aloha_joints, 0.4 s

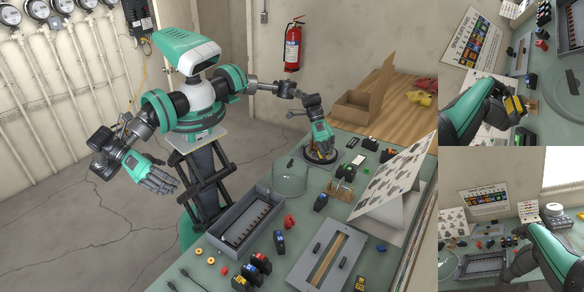R joints 12 62 36 110 -85 88 -140, 422 -375 372, 12 70 -71, 98 -18 -1, 96, tips 15 -12 123, 21 106 124, 4 106 125, -13 107 122, -28 104 102. L joints 61 59 -48 105 65 -68 -6, 555 254 192, 17 20 -97, -78 63 -1, 23, tips 15 -20 124, 16 -72 125, 6 -45 63, -10 -42 56, -22 -42 51. Torso joints 304. Base. Camera 1066 -623 912, -68 47 -57, 62 78 -9
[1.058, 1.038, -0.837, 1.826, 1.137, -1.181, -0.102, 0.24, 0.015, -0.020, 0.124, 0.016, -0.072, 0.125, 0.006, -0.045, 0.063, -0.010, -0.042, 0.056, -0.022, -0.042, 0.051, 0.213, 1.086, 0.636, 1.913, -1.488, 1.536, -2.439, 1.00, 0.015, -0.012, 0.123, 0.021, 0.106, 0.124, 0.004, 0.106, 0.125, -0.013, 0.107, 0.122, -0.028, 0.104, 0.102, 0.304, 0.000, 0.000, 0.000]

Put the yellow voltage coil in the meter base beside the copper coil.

[0.893, 1.373, -0.689, 1.773, 1.707, -1.093, -0.779, 0.08, 0.016, -0.037, 0.120, 0.017, -0.055, 0.121, 0.006, -0.045, 0.063, -0.010, -0.042, 0.057, -0.022, -0.042, 0.051, 0.213, 1.086, 0.637, 1.914, -1.489, 1.537, -2.440, 1.00, 0.015, -0.012, 0.123, 0.021, 0.106, 0.124, 0.004, 0.106, 0.125, -0.013, 0.107, 0.122, -0.028, 0.104, 0.102, 0.304, 0.000, 0.000, 0.000]
